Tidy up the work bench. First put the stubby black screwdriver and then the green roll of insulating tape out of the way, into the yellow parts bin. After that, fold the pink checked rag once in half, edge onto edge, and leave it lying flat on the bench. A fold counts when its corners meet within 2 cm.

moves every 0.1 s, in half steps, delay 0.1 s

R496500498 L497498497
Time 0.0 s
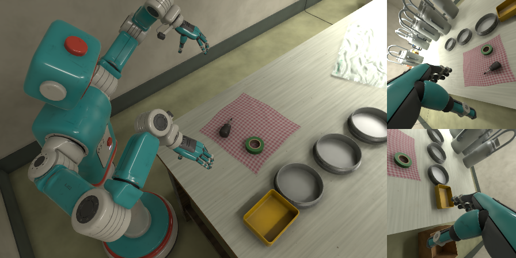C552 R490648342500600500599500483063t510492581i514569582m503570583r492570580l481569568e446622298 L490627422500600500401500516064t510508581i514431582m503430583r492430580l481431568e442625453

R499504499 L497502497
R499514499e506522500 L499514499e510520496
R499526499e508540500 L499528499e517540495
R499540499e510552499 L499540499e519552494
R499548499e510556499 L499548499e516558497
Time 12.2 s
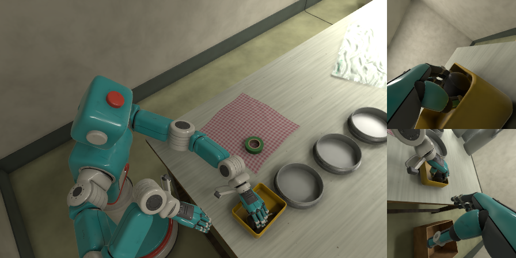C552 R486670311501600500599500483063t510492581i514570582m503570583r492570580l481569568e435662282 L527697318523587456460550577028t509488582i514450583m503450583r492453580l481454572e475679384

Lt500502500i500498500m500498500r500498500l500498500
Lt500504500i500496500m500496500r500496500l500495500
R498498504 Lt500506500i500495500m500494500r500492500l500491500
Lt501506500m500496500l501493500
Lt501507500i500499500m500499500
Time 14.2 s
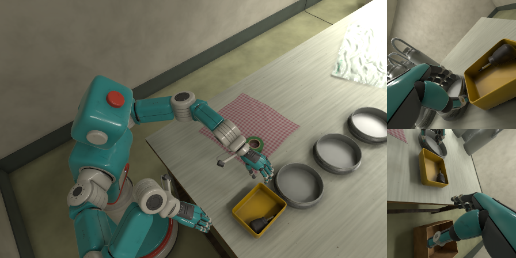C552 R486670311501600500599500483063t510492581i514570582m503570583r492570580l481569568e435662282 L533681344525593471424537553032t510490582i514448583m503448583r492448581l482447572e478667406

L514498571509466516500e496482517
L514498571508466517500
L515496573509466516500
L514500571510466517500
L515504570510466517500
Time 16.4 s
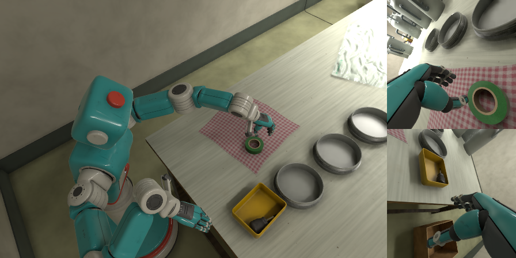C552 R486670311501600500599500483063t510492581i514570582m503570583r492570580l481569568e435662282 L543687386500600500400500492032t510490582i514448583m503448583r492448581l482447572e477663410

L494546503
L494542503
L494536503
L494528500
L496516501
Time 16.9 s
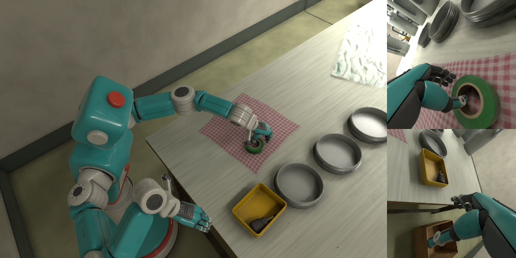C552 R486670311500600500599500483063t510492581i514570582m503570583r492570580l481569568e435662282 L542698386500600500400500491032t510490582i514448583m503448583r492448581l482447572e478668412

hold
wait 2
Lt500494500i500505500m500505500r500506500l500504500
hold
Lt500494500i500505500m500505500r500506500l500504500
Lt500495500i500505500m500506500r500506499l500504500
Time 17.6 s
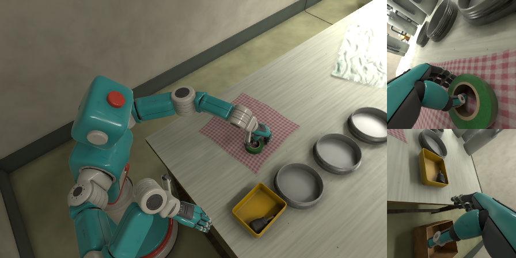C552 R486670311501600500599500483063t510492581i514570582m503570583r492570580l481569568e435662282 L543700386500600500400500491024t510486582i514452583m503452583r492452581l482450572e478669413

Lt500495500i500505500m500506500r500506500l500504500
Lt500495500i500505500m500506500r500506500l500505500
Lt500495500i500505500m500506500r500505500l500505500
Lt500497500i500503500m500506500r500506500l500505500
Lt500499499i500500499m500506499r500506500l500506500
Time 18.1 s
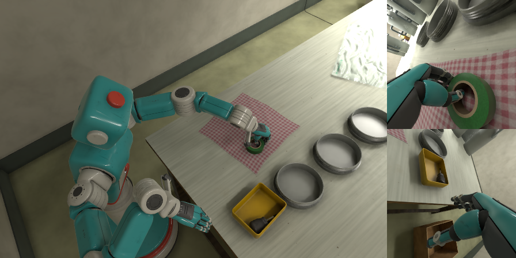C552 R486670311501600500599500483063t510492581i514570582m503570583r492570580l481569568e435662282 L543700386500600500400500491011t510480583i514458583m503460583r492461581l482456572e478669413

Lt500490497i500505498m500502498l500507500
Lt501482493i500508497m500503497
Lt502477490i500511496m500504497
Lt502479491m501506497
Lt502481492i499512496m501508497
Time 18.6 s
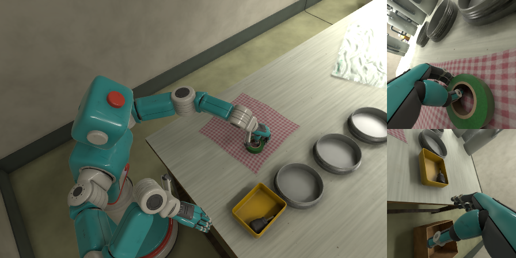C552 R486670311500600500599500483063t510492581i514570582m503570583r492570580l481569568e435662282 L543700386500600500400500492008t510478582i514459583m502461583r492466581l481464572e478669413

hold
hold
hold
L494470500499502499500
L495440494497506494500e499470490
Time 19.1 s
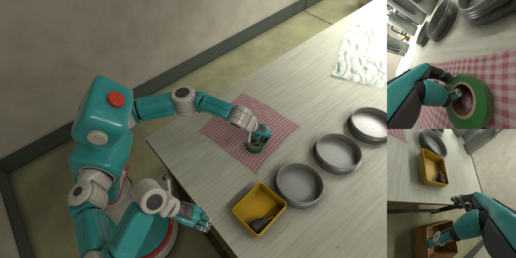C552 R486670311501600500599500483063t510492581i514570582m503570583r492570580l481569568e435662282 L543700386500600500400500491008t510478582i514459583m503461583r492466581l481465572e478669413

L492422483496514487500e495464494
L492420470495522480500
L491438451494526478500
L489462432494528476500
L488482416494528476500
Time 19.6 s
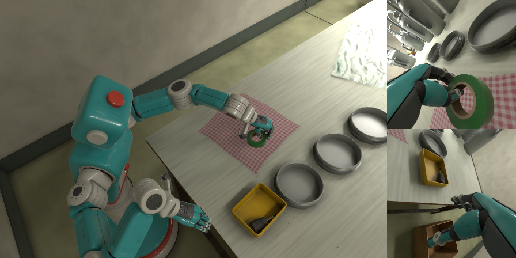C552 R486670311501600500599500483063t510492581i514570582m503570583r492570580l481569568e435662282 L542682379512599496401512506008t510478582i514459583m503461583r492466581l481465572e477662412

L489494407494528476500t503480492
L489498405493528477500
L488500406493528477500
L489500407493528477500e501510448
L489498410493526477500e497508446
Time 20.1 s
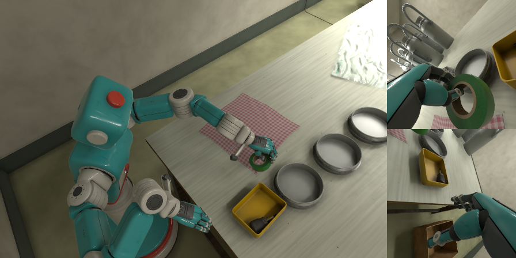C552 R486670311500600500599500483063t510492581i514570582m503570583r492570580l481569568e435662282 L541680354531594485411534529008t510478582i514459583m503461583r492466581l481465572e478664404

L490498420494524478500
L491500430494522481500
L491500443495518486500
L491500457498512489500
L494498478499506493500
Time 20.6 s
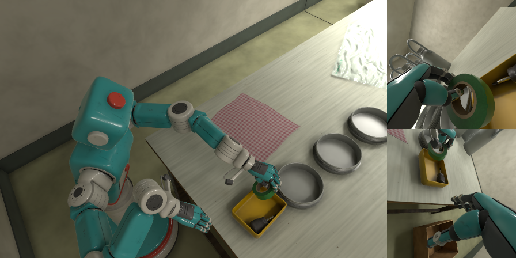C552 R486670311501600500599500483063t510492581i514570582m503570583r492570580l481569568e435663282 L540680333542586473426550544008t511478582i514459583m503461583r492466581l481465572e477667391

hold
L494500505
L493500504
hold
L493510504501502501500
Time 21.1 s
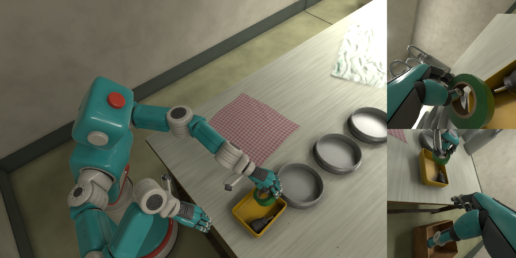C552 R486670311501600500599500483063t510492581i514570582m503570583r492570580l481569568e436663282 L540680329544585471429553546008t511478582i514459583m503461583r492466581l481465572e476667388

L491530502503502506500
L490546501505500509500
L491548502507500510500
L494540505
L494532508501500504500
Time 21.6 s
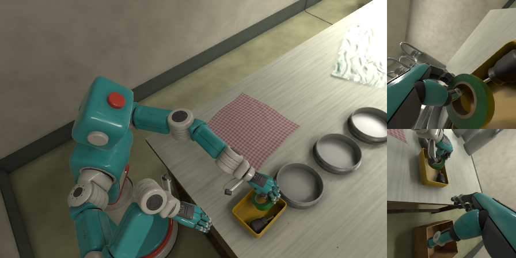C552 R486670311500600500599500483063t510492581i514570582m503570583r492570580l481569568e435663282 L539688329539588474426547549008t511478582i514459583m503461583r492466581l481465572e476670387

L492522510
hold
hold
hold
hold
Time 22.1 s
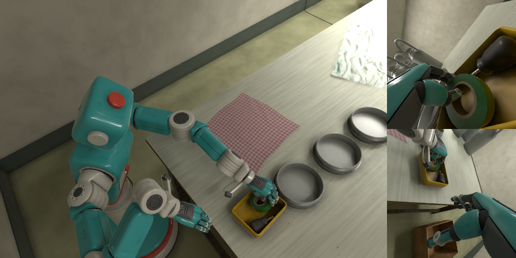C552 R486670311501600500599500483063t510492581i514570582m503570583r492570580l481569568e435663282 L539693330538589475426545549008t511478582i514459583m503461583r492466581l481465572e476673388

Lt503481492i499512495m500508496
L494498505
L495498507
hold
hold
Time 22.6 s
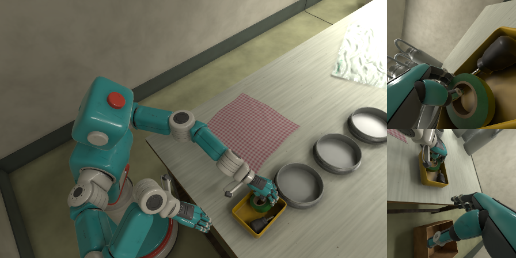C552 R486670311501600500599500483063t510492581i514570582m503570583r492570580l481569568e435663282 L539693330538589475426545549008t511478582i514459583m503461583r492466581l481465572e477673389

hold
Lt501490497i499506498m500504498
Lt501500500i500501500m500501500
Lt500502500i500498500m500498500r500498500l500498500
Lt500504500i500496500m500495500r500495500l500496500
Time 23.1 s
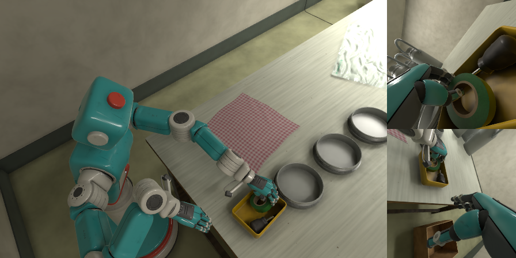C552 R486670311501600500599500483063t510492581i514570582m503570583r492570580l481569568e435663282 L539693330538589475426545549010t511480583i514459583m502461583r492466581l481465572e477673389

Lt500507499i500492499m500491499r500489500l500487500
Lt499506500i500494500m500493500r500491500
Lt499503500i500498500m500497500r500492500
Lt499500500i500501500
Lr500497500
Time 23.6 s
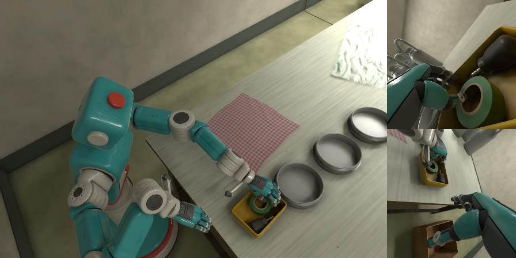C552 R486670311501600500599500483063t510492581i514570582m503570583r492570580l481569568e435663282 L539693330538589475426545549024t510486582i514452583m502453583r492455581l481452572e477673389

hold
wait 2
R493506528500504500500t500512501i500488501m500488500r500488500l500491504 L493468504497500494500t500507500i500493500m500493500r500493500l500493500
R486514556500508500500 L491438508495502491500
R482518578499512501500t500512500i500489500m500488500r500489500l500491503 L485430525497506494500e506466530
R480520585500514500500t500509500i500491500m500488500r500489500l500491501e538470533 L478440547503510497500e509466557
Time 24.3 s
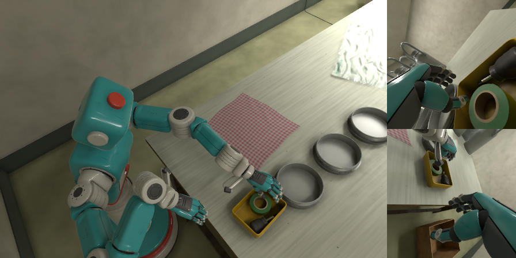C552 R484673319500600500598500479046t510503583i514558583m503559583r492559580l481561571e438662283 L538685331540587472428549549034t510491582i514447583m502447583r492447581l481445572e477670390

R482520581500514500500t500511500i500490500m500489500r500489500e531458537 L468468572510518505500
R482518570500514500500t500507499i500497499m500498499r500494500l500494500e528460540 L460498590515522513500
R486514559500512500500t500504500i500495500m500496500r500496500l500495500e522466534 L456512600518524516500
R489510545500508500500t500506498i500495499m500497499e517472531 L457516601520526517500
R492504527500504500500t501515496i500489498m500494499 L456516600520526517500
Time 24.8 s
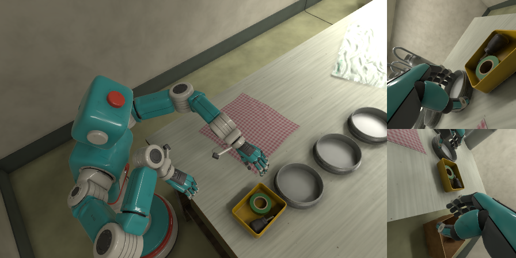C552 R481677337500600500595500468025t510514582i514549583m503549583r492548581l481550572e446652293 L529681352528593477434537566036t510492582i514446583m502446583r492446581l481445572e478665413

Rt500504500i500497500m500499500 L457518598520526517500
Rt500496502i500503501 L459522597520526517500
L459524594520526517500
L462532586520524517500
Rt500498500 L465540575518522516500
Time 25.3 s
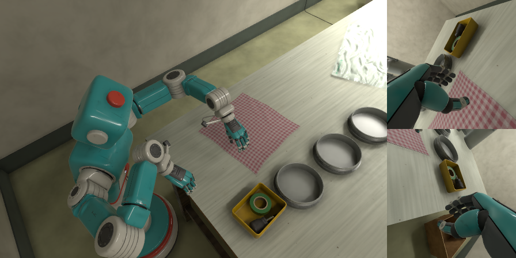C552 R480678339500600500594500467020t510516582i514546583m503547582r492547581l481549572e447650295 L518687378510599490448514585036t510492582i514446583m502446583r492446581l481445572e471668432

L475544555514518512500
L483546537510512508500
L489544521
L493536507
L497520500
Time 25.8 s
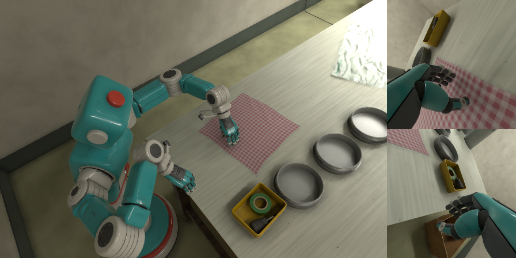C552 R480678339500600500594500467022t510515582i514547583m503547583r492547581l481549572e447650295 L513699389501600498458502591036t510492582i514446583m502446583r492446581l481445572e466673439

hold
hold
L499504499500500500500
hold
L492504494
L481502485t501499500
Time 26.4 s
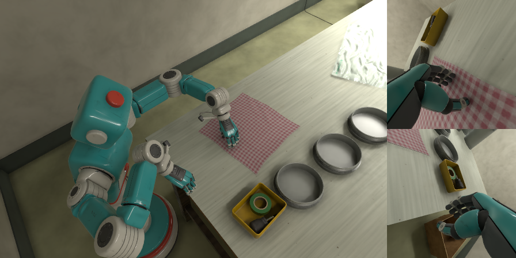C552 R480678339500600500594500467022t510515582i514547583m503547583r492547581l481549572e447650295 L513700389501600499458502591037t510493582i514446583m502446583r492446581l481445572e466674439

L467500476
L456500467t504498500
L449500462t504498500
L447500459
L447500459m501499500
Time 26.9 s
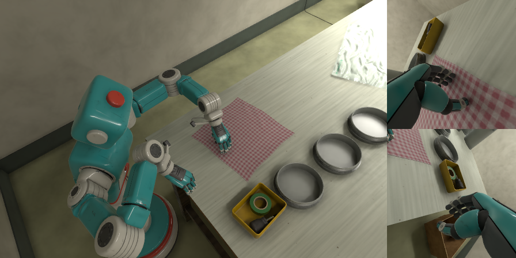C552 R480678339500600500594500467022t510515582i514547583m503547583r492547581l481549572e447650295 L505700383501600499458502591036t509492582i514446583m502447583r492446581l481445572e465673441

L447500459
L450500459
L452500462t502499501
L458500468
L466502474m499500500
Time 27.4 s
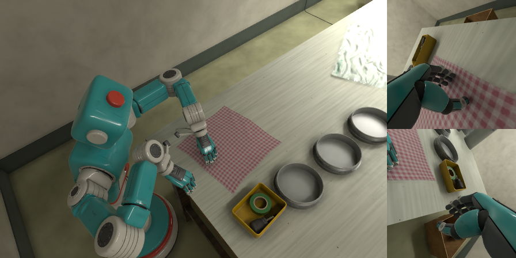C552 R480678339500600500594500467022t510515582i514547583m503547583r492547581l481549572e447650295 L493700373501600499458502591036t510492582i514446583m503446583r492446581l481445572e466673439

L475502482
L488502490
Lt504499500
hold
Lt505498500
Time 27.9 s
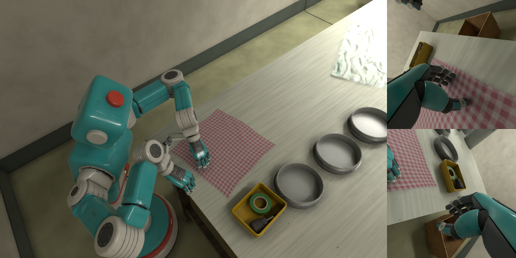C552 R480678339500600500594500467022t510515582i514547583m503547583r492547581l481549572e447650295 L488700369501600499458502591037t509493582i514446583m502446583r492446581l481445572e468672438

L497498500
L501476507
L506456519499496499500
L519458548499490499500t498500500
R496500504 L530474575500484500500t497501500
R492508529499508499500 L537486591500480500500
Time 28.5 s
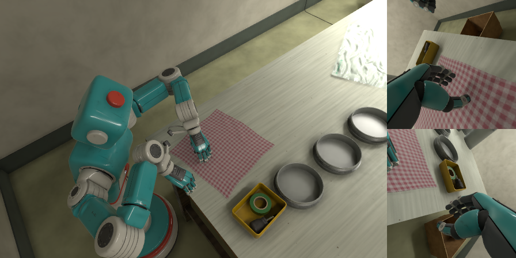C552 R480678339500600500594500467022t510515582i514547583m503547583r492547581l481549572e447650295 L490694374501600498455502589035t513491582i514446583m502446583r492446581l481445572e465670441

R486516559499518499500e526466558 L538490595500480500500
R482520584501524499500e526448588 L538492598500480500500
R478524595501530499500e530458610 L536492597500480500500
R477526599499530499500e532478622 L537492591500480500500
R477526597499530499500e521490621 L534492585500482500500
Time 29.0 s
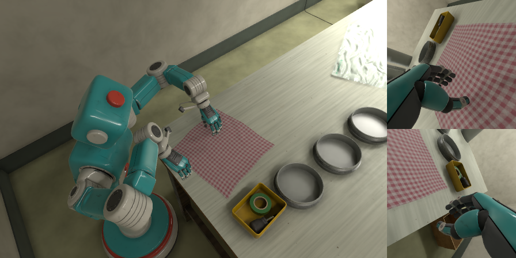C552 R477682356501600500588499452022t510515582i514547583m503547583r492547581l481549572e452641313 L500691400501600498440502580036t510492582i514446583m502446583r492446581l481445572e454671451

R479524587501526499500e510500610 L530492575501484499500
R479520575501522499500 L525494564501486499500
R484516560500518500500 L520494552501490499500
R488512546500514500500 L515496540500492500500
R492506524501508499500 L508496520
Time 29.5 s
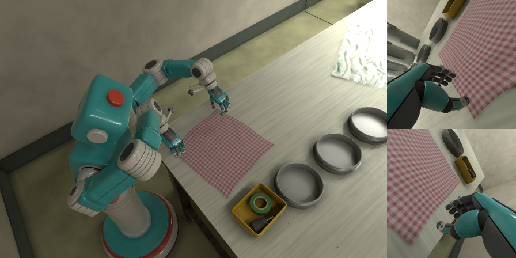C552 R472688378501600498575498433022t510515582i514547583m503547583r492547581l481549572e455641340 L508690419502600498429503571036t510492582i514446583m502446583r492446581l481445572e450671453

R495502507
L497498497
R497498497500500500500
hold
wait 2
L499498496
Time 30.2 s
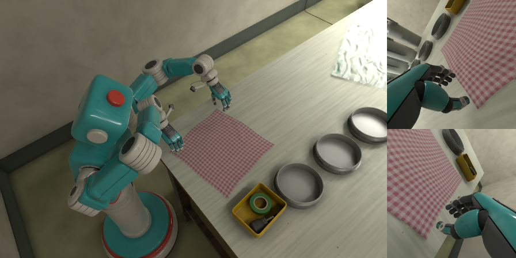C552 R471689381502600499572498431022t510515582i514547583m503547583r492547581l481549572e454642343 L510689422502600498428503569036t510492582i514446583m502446583r492446581l481445572e450671453

R499500496 L500498494
L500498494
hold
hold
hold
R488516505 L488516505501498501500t500496500i500505500m500505500r500505500l500504500
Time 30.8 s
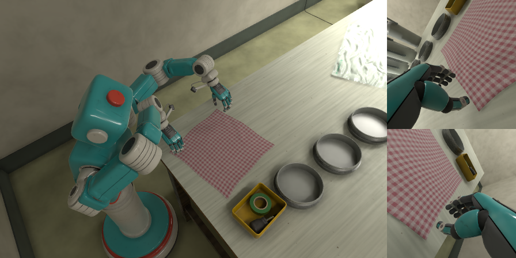C552 R471689381501600499572498431022t510515582i514547583m503547583r492547581l481549572e454642343 L510689421502600498428503569036t510492582i514446583m502446583r492446581l481445572e451671452

R481534509 L481534512
R481540509500498500500 L482540513t500495500i500505500m500505500r500505500l500504500
R487538506e512526513 L487538509t500499500i500500501m501500500r500503500l500504500
R491534502e515530508 L490532504t500493499i500503500m500502500
R494526500e513526505 L494524500t500499500i500501500m500501500
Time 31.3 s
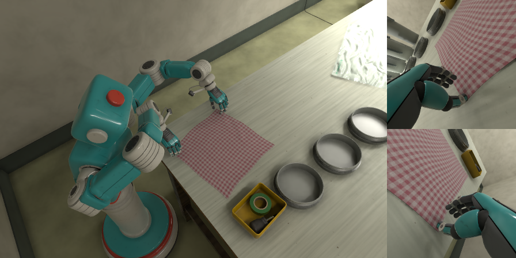C552 R468697383501600499573498431022t510515582i514547583m503547583r492547581l481549572e456646346 L507697424501600499427502569027t510487582i514451583m503451583r492451581l481450572e446673455

R499514499e508516503 L497512500t500492498i500505499m500503499
R499504499 Lt499501500i500501500m500502500
L499504499
hold
Lm500500501
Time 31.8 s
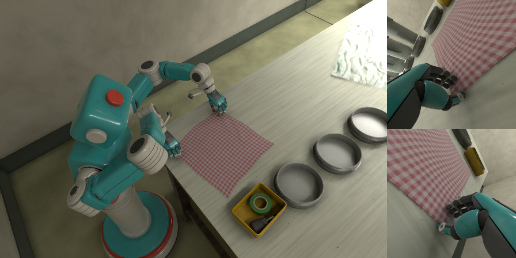C552 R468700383501600499573498431022t510515582i514547583m503547582r492547581l481549572e457649347 L507700424501600498427502569020t510483582i514454583m503453582r492452581l481452572e445673455

Rt500505500i500494500m500496500r500494500l500494500 L499502499t500497500i500504500m500504500r500506500l501505500
R499502499
Ri500494500m500495500r500494500l501495500 Li500505500m500504500r500506500l500505500
Rt500506499i500493499m500495500r500494500l501495500 Lt500496500i500505500m500504500r500506500l500505500
Ri500493499m500495500r500494500l500495500 Li500505500m500504500r500506500l500506500
R499500499t500506500i500494500m500495500r500494500l500495500 Lt500497500i500505500m500504500r500506499l500506500
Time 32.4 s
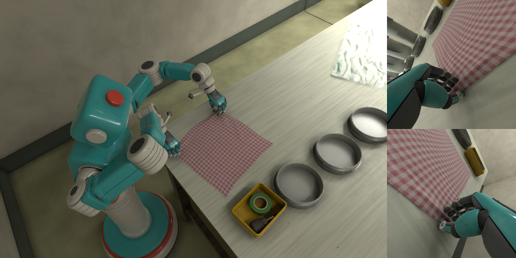C552 R468700383501600499573498431011t510518582i514539583m503540583r492539581l482541572e457649347 L507700424501600498427502569012t510480582i514459583m503459582r492461581l482459572e445673455

R497500500i500495500m500496500r500494499l500495500 L497502500t500496500i500506500m500504500r500506499l500506500
Rt500504500i500495499m500496500r500494499l500495500 Lt500496500i500506499m500504500r500506500l500506500
R496502498t500506499i500494498m500495500r500494500l500495500 L497502500t500495500i500506499m500504500r500505500l501506500
Rt500506500m500495500l501495500 Lt500495500i500500499m500504500r500505500
Rm500495500l501496500 Lt499495500i500499500m500505500
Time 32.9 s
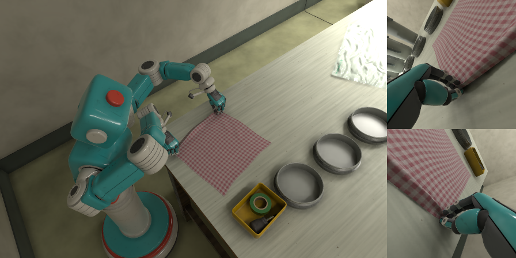C552 R468700383501600499573498431001t510523583i514534583m503534583r491530581l481533572e457649347 L507700424501600498427502569003t510477582i514464583m503464583r492469580l482468573e445673455

R499502499t499503500m500495500 Lt499494500m500505500
Rt499502499m500499499 Lt499492499m500505500
Rm500499499 L497502500t500491499m500500499
R497502500t500507498i499500500m500497499 L497502500t500492498i500502499m501502499r500499500
Rt501513497i499497499m501495499 Lt500487496i500507498m501506498
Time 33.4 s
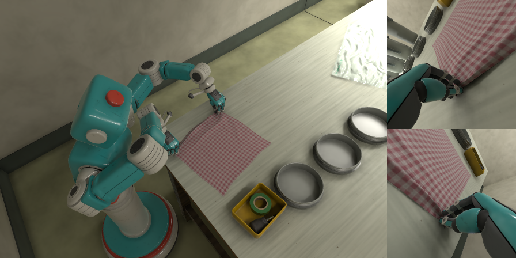C552 R468700383501600499573498431000t510523583i514533583m502532583r492528581l482530572e457649347 L507700424501600498427502569001t510474583i514462583m502465583r492472580l482470573e445673455

Rt501518494i499494498m501494498 Lt501483493i499509497m501508497
Rt502520492i499492497m501494497 Lt501480492i499510497
Rt502520492 Lm500508497r500501500
hold
hold
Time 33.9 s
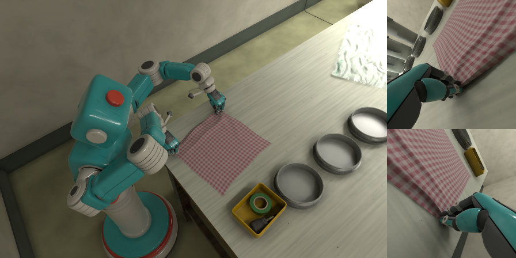C552 R468700383501600499573498431000t510524583i513533583m503532584r492528581l482530572e457649347 L507700424501600498427502569000t511474583i514465583m502466584r491471580l482470573e445673455

Rt502520492 Lt501479492m502508497
Li499509496
hold
R497498497 L499498499
R502486493 L502488493
R509472486 L508472488500498497500
R520454477 L518454478499496496500
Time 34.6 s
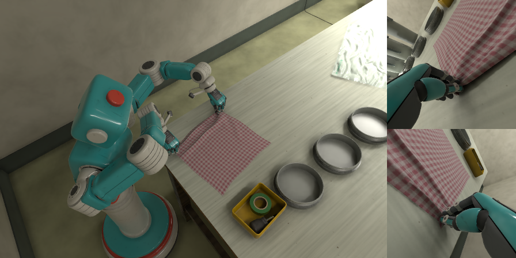C552 R469698382501600499573498431000t510525583i513533583m503532584r492528581l482530572e457648346 L508698423501600499427502569000t512472583i514463583m502468584r492472580l482470573e446673455

R528442469 L527442467496494496500i499511496
R539438459 L537436458495494494500
R548438451 L548436451495492491500
R555446445501500501500 L554444446495492491500
R551458446e494490457 L549456447495492491500
